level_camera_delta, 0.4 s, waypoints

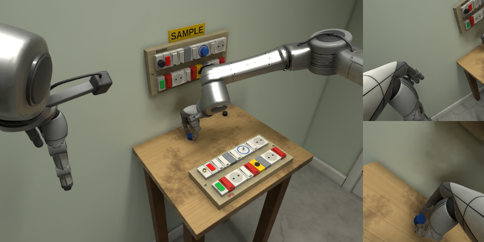R 19 585 699, 0 100 0, -56 0 83, 12, tips 15 30 134, 16 69 136, 7 47 80, -11 43 71. L -209 290 295, 0 100 0, 56 0 -83, 104, tips 9 10 133, 25 -112 135, 6 -113 135, -11 -113 131. Base. Camera 605, -1 60 80, 100 2 0

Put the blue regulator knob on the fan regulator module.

R502483500500500500488t501511497i502490496m500500495r500500495 L500500500500500500500 B500500500
